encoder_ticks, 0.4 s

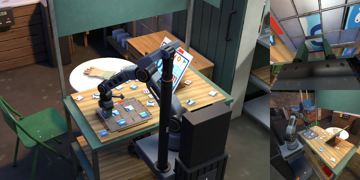R joints -30 33 99 0 49 121, 472 237 66, 0 -1 -100, -100 2 0, 45. Torso joints 493. Base. Camera -1122 898 1419, 72 -39 -57, -48 -88 -1
1707,2421,3171,2044,2604,3425,45,493,0,0,2048

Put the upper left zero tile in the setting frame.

1706,2429,3172,2045,2593,3425,36,493,0,0,2048
